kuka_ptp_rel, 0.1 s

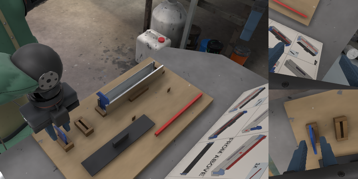R joints 130 44 -118 129 -67 75 -93, 569 -139 79, 0 0 -100, 22 98 0, 26. L joints 127 38 -112 80 117 -97 38, 858 266 282, 0 0 -100, 0 100 0, 110. Torso joints 490. Camera 868 -311 581, -33 58 -75, 85 53 5

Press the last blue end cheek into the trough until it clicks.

R: PTP_REL {A1 0.24, A2 -0.15, A3 -0.45, A4 -0.01, A5 0.17, A6 -0.25, A7 -0.14}
R: GRIP(0.2)
